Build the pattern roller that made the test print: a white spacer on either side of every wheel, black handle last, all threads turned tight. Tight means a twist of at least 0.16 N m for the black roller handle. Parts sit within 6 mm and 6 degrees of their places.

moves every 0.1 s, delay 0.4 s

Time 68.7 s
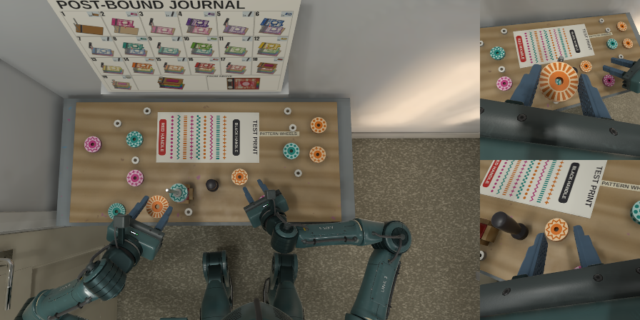C583 R516771267470569566591500541037e607749228 L453717253529569566592500460051e384722185

R537533515500513499500
R519531511500507499500
R506523507
R500512504
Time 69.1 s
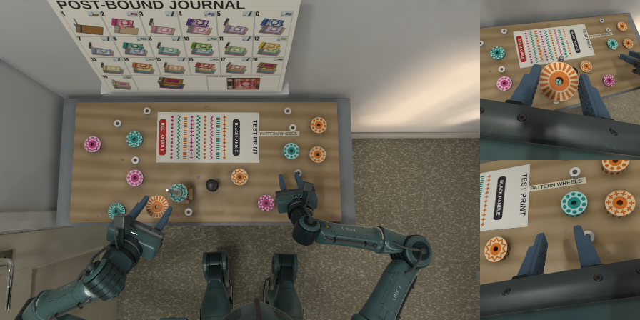C583 R544781276495570572600500507037e619751219 L453718253529569566592500460051e384722185

hold
R500500500
hold
R500501500 L501500501
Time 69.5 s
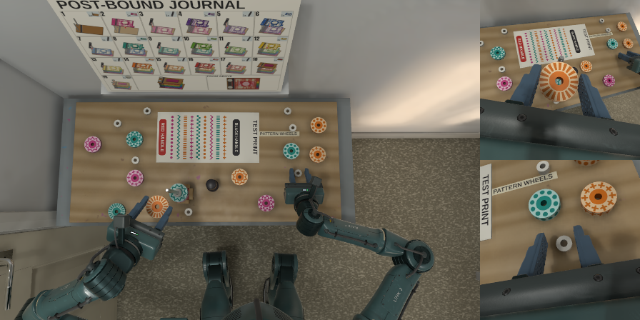C583 R547790279498569572600500503037e620755217 L453718253529569566592500460051e384722185

R500505499 L504500509
R501510499 L508500517
R501511500 L510500521
R501508500500500500463 L509501520
R500505501 L507502515
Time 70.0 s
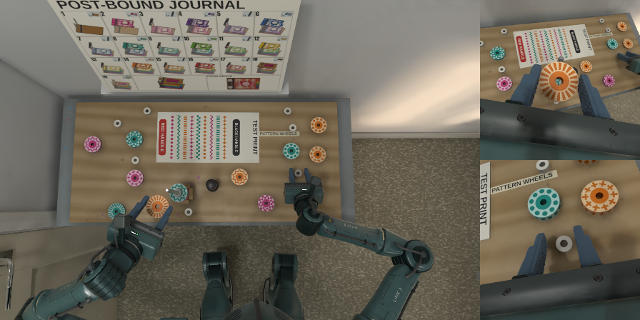C583 R547791279498570572600500503037e620755217 L454718255529569566592500460051e384722186

R500502502 L504503509
L501505504
L500507501
L500510500
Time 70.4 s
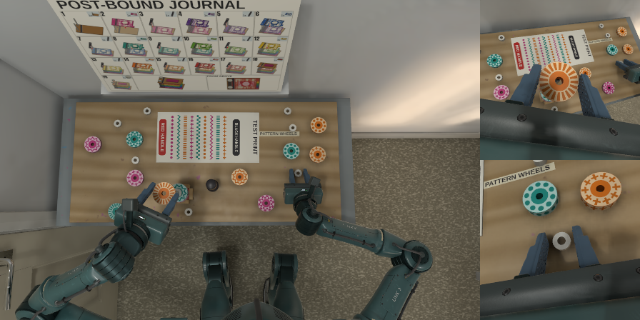C583 R547794279498569572600500503025e621757216 L457718262529569566592500460051e387721193

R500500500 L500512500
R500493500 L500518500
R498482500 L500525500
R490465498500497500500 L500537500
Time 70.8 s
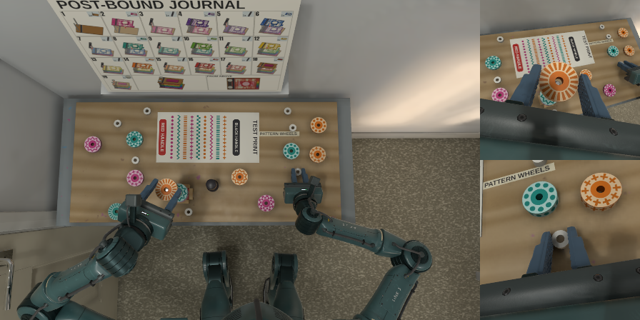C583 R547794279498569572600500503022e620757216 L457721263529569566592500460051e387722193

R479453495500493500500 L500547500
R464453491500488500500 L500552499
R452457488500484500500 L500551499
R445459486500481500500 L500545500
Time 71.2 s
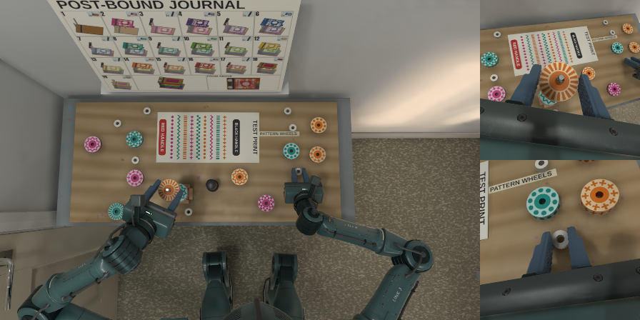C583 R545786279497569572600500505022e620754218 L457732263529569566592500461051e385726190

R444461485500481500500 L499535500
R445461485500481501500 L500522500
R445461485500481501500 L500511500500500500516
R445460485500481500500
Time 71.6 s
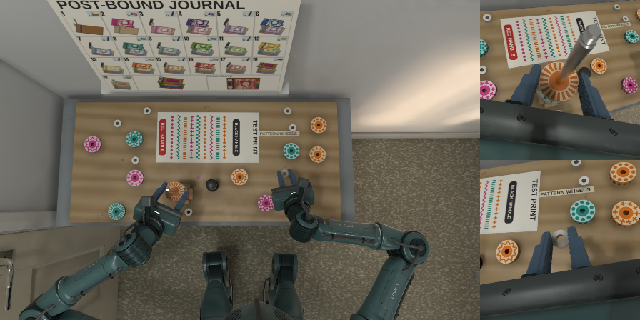C583 R528768274482570570597499526022e611746227 L457753263529569566592500460051e383732184

R445460484500481500500 L500500500
R445460484500481501500 L499498498
R446461484500481501500 L498498495
R445461484500481500500 L495498489
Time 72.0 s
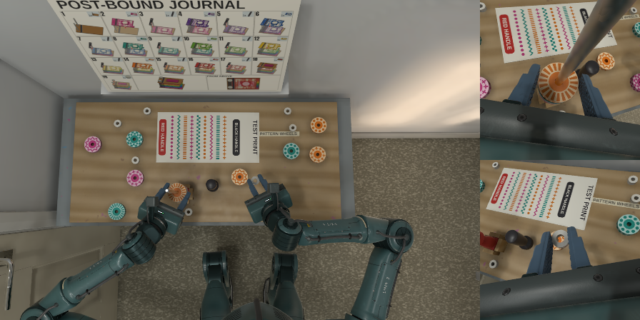C583 R505751267464570562586499551021e596737235 L457759263529569566592500460063e382734183

R446461484501481500500 L491497484
R448462486501482501500 L482495478500498499500
R452466490500485501500 L473493478500496500500
R464476497500491501500 L462493495500492500500
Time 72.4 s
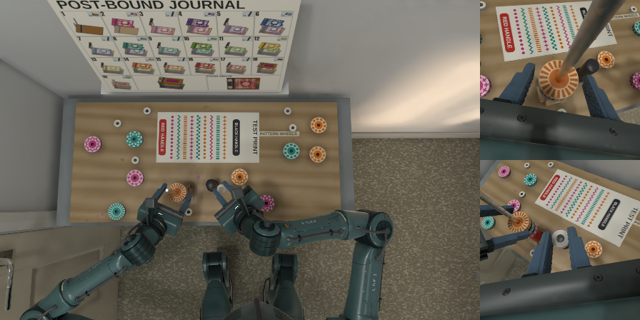C583 R479733259448571548566498575021e579727239 L456758260529569566592500460067e381733180

R477487503500496501500 L454496517500489500500
R490495506 L451510531500486500500
L452526533500484500500
L456541530500483500500
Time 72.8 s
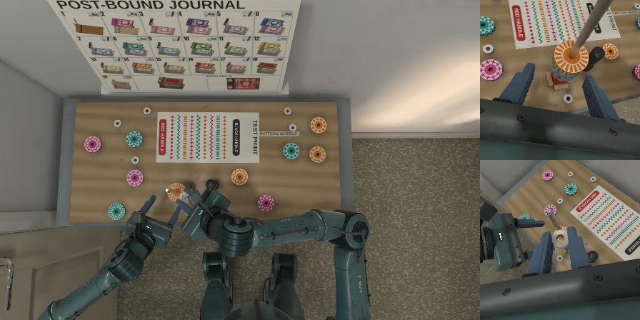C583 R461721255440570537551498586021e562718237 L443755255523569569595500469067e379731165

R501500500 L462550527500484500500
L472554524500487500500
R500500500 L481552520500491500500
L491542514
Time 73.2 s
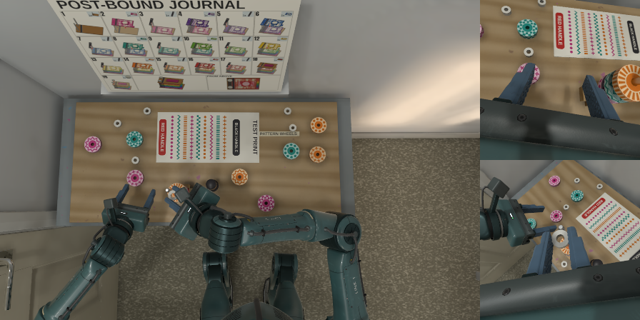C583 R459720256439570537551499586021e560717237 L425765267509569572599499488067e379732165

L498528508
L501513503
hold
hold
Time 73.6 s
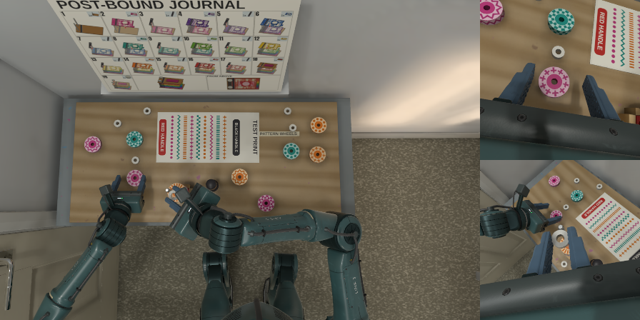C583 R459720256439570537551499586021e560717237 L416787275500569572600499501067e380736171

hold
hold
R494500505 L500505500
R488500509 L500510500
R487501509 L500512501
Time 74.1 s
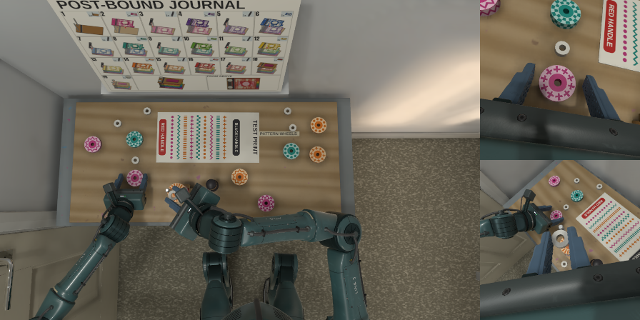C583 R459720256439570537551499586021e560717237 L416789276500569572600500501067e380737172

R491503505 L500509501500500500460
R496505503 L500505501500500500460
R498508501 L500501502500500500460
R499510500 L500500501500500500460
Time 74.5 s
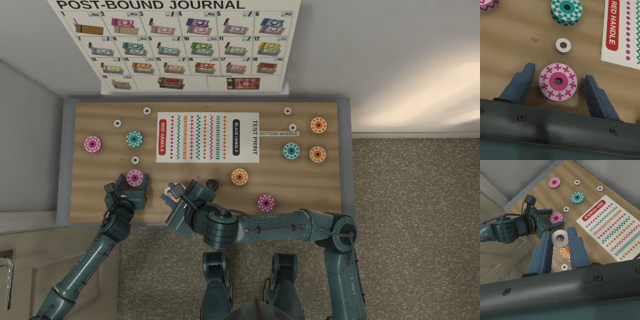C583 R455720259439570537551499586021e556717236 L416792276500569572600500501067e380738172

R500512500 L500500501500500500490
R500517500 L500500500500500500490
R500523500 L500499500500500500490
R501535500 L500492500
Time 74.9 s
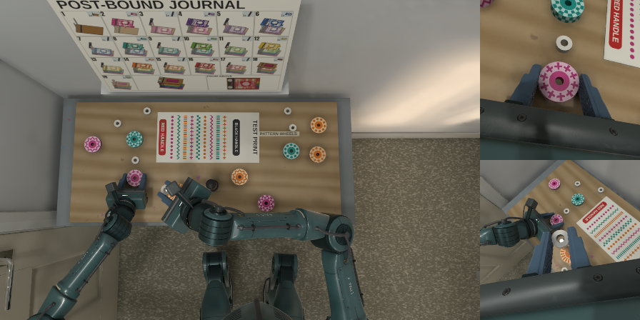C583 R454724259439570537551499586021e556719236 L416793276500569572600500501051e380738173

R501543500 L501480500
R500548500 L505463496500501500500
R500547500 L510450491500504500500
R500541499 L519444484500507500500
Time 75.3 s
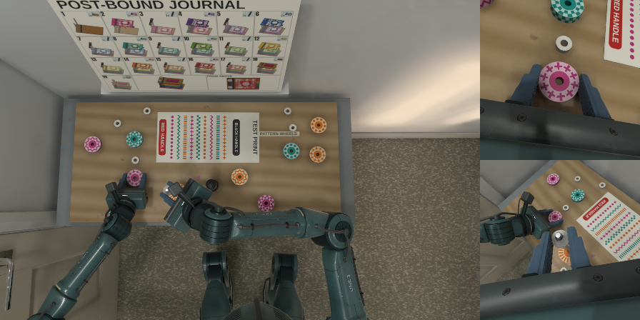C583 R454736259439570537551499586021e558725238 L416791276500569572600500501051e380738173

R500532499 L527444478500509500500
R500520500 L530445475500511500500
R500510500500500500515 L531445475500511500500
R500502500 L531445475500511500500
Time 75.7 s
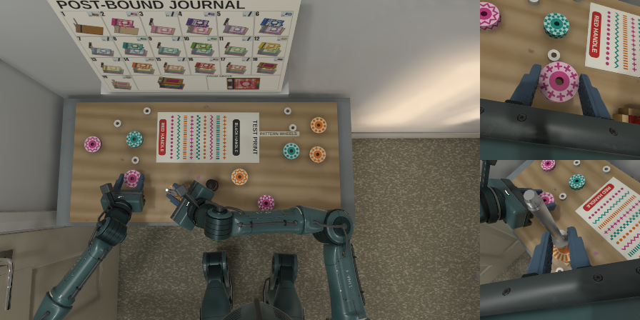C583 R454752259438570537551499586021e561736238 L421773273504569572600499496051e379734169

R501499500 L532445474500511500500
R502498499 L532445474500512500500
R504498498 L531445475500511500500
R510498494 L529449480499510500500e507487530
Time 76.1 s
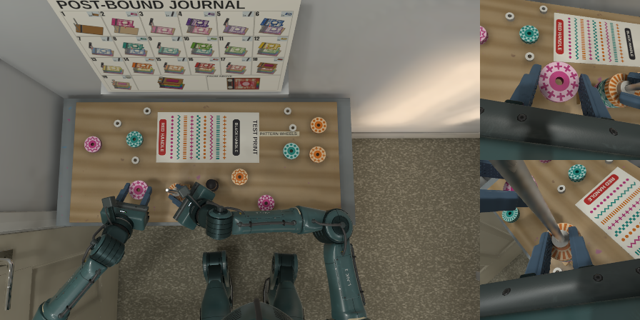C583 R454757259438570537551499586036e562739238 L435747261516569571598500479051e379731167

R517498491 L526456486499509500500
R531498489500502500500 L520469498
R543500493500506500500 L513483508500502499500
R551506511500513500500 L507492509
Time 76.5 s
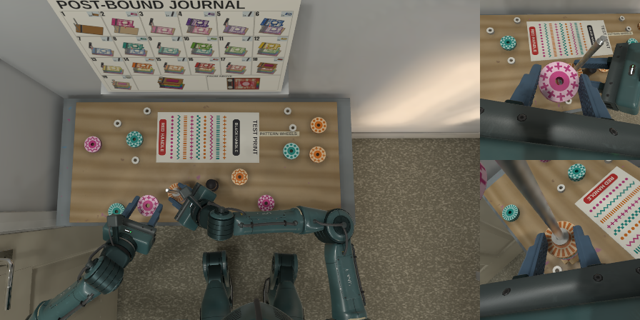C583 R457757257438570537551499586036e564739239 L448724251526569567593500464051e381728177

R554513529500520499500
R554517540500523499500
R554517544500524500500
R554517544500524500500
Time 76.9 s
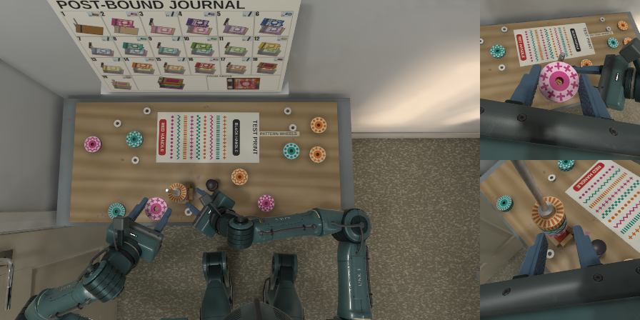C583 R476758259444569545562499579036e578740239 L453718253529569566592499460051e384724187

R554517543500524500500
R554516543500524499500
R555517543500525499500
R554517543500525500500
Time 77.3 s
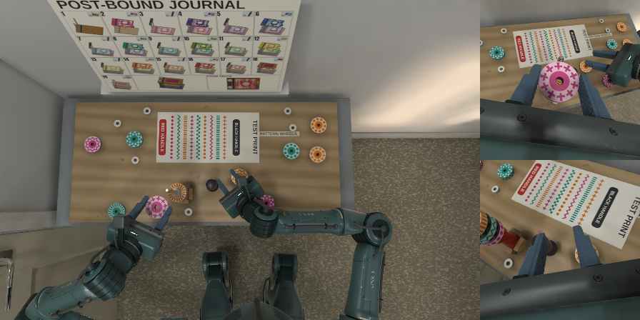C583 R498765278462569561585499553036e591744236 L453718253529569566592499461051e384724187

R554517542500524500500
R554517541500524500500
R552519539500523499500
R543526535500519499500
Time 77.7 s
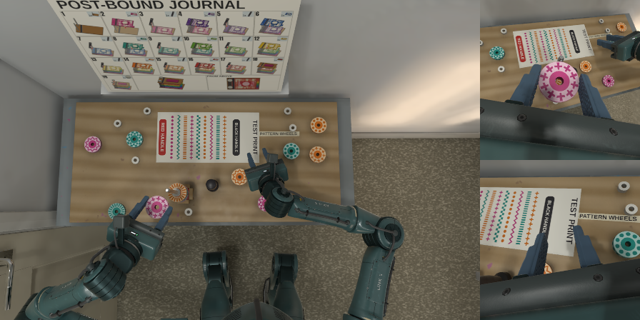C583 R520772297486569571598499519036e598746233 L453718253529569566592499461051e384724187

R531533529501513500500
R517532518501507500500
R505523509
R499512503
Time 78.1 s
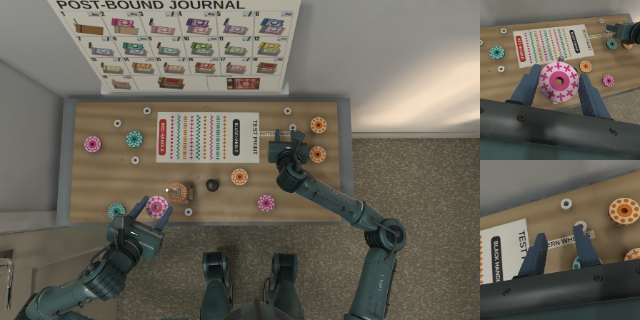C583 R540782313509570571599499489036e599748232 L453718253529569566592499461051e384724187

R499504501
hold
hold
hold
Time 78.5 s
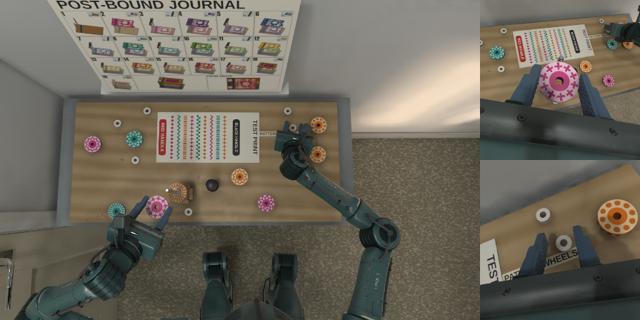C583 R542790317511569571599499485036e597753232 L453718253529569566592499461051e384724187

R501505500 L504500509
R502509500 L508499518
R502512500 L511500523
R500509500500500500463 L509501521
R500505501 L506502514
R500501502 L504503508
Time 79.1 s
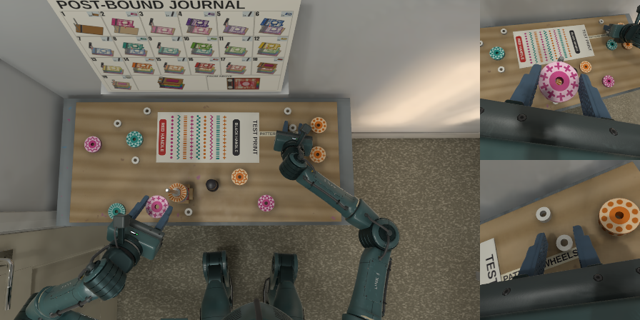C583 R542791317511569571599499486036e597754231 L454718255529569566592499461051e385724190

L502505504
L500508502
L499510500
R500500500 L500513500
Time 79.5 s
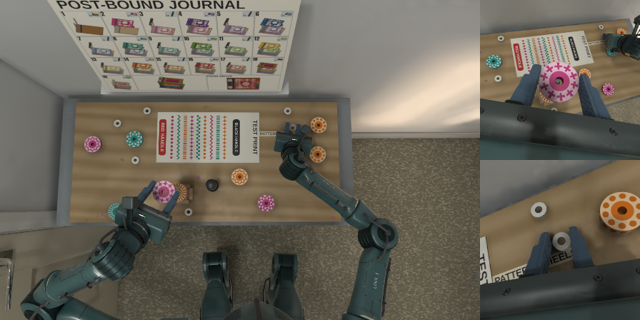C583 R543794317511569571599499486022e597754231 L457718263529569566592499461051e388724196

R500493500 L500521500
R499482500 L500530500
R492466495500497500500 L500545500
R483456488500493500500 L500557500
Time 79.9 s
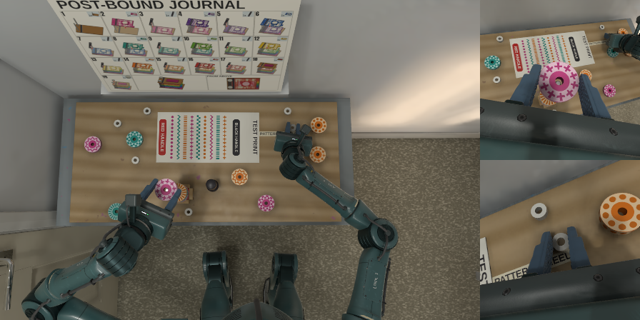C583 R543794317511569571599499486021e597754231 L457723263529569566592499461051e387725194

R470455479500487500500 L500555499
R459460471499483500500 L500544499
R454465467499481500500 L500527499
R452465466500480500500 L500514500500500500516
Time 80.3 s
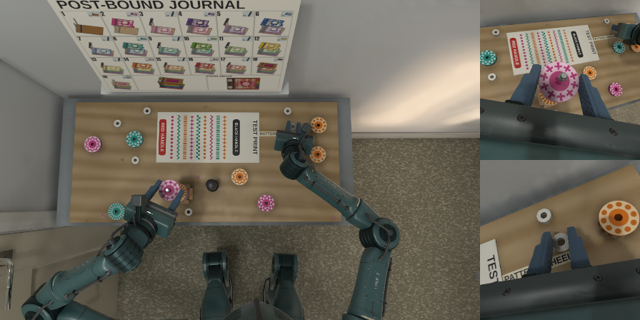C583 R540782315508569572600499490021e598749232 L457741264529569567592499461051e384732188

R452466465500480500500 L500503500
R452466465500481501500 L500499500
R453465465499481501500 L499497498
R453465465500480500500 L498498496
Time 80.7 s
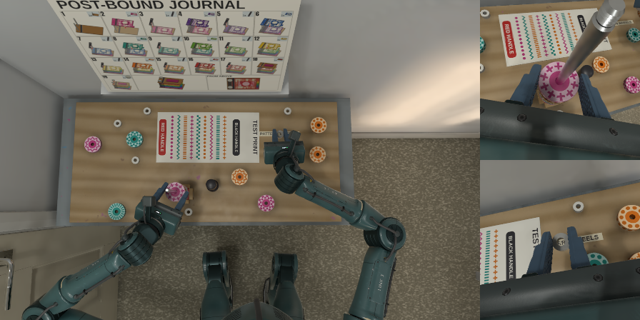C583 R524768303492569571599498513021e597743234 L457753263529569567592499461051e383735184

R453465465500480500500 L495498490
R453466464500480500500 L491498484
R453465464500480500500 L483498476500499500500
R453465464500480500500 L473501474500498500500
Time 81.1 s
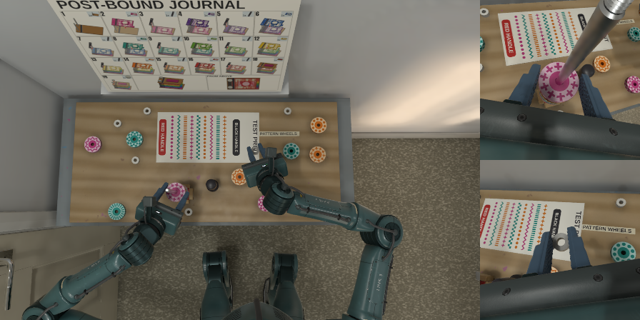C583 R503751286469569565590499544021e591736237 L457753262529569567592499461066e382735183

R454465464500481501500 L461507489500496500500
R454465464500481501500 L452514509500493500500
R456468469499482500500 L446520524499491500500
R459471475500485500500 L445522531500490500500
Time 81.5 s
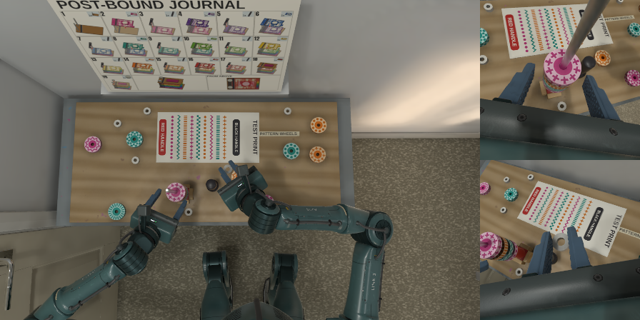C583 R483737270453570554574498568021e579728239 L450753254528569567593500462067e379732169

R469479488500491501500 L451523539500489501500
R479487500500496501500 L460524547500489501500
R490495504 L473524555500489500500
R497499502 L484523559500489500500e507516551
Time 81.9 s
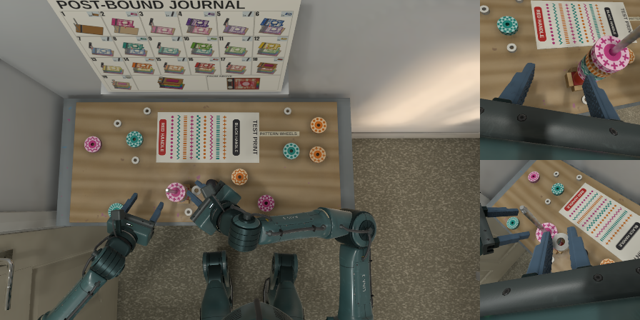C583 R465723256441570539554498584021e565720238 L428760261520569570596499473067e379730158

L494522562500489500500
L499522562501490501500
L502531553501492500500
L502536542501494500500
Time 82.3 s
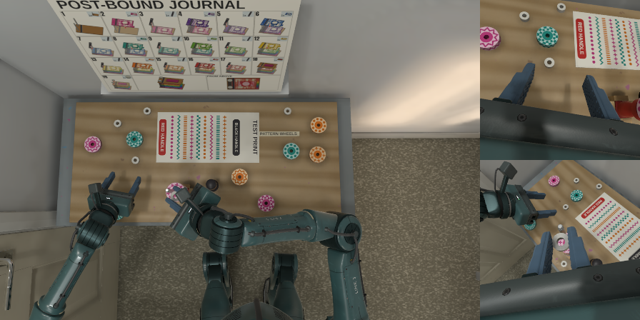C583 R459720256439570537551499586021e560717237 L414770282509569572599499489067e380736174

L502532526
L503523513
L502512505
hold
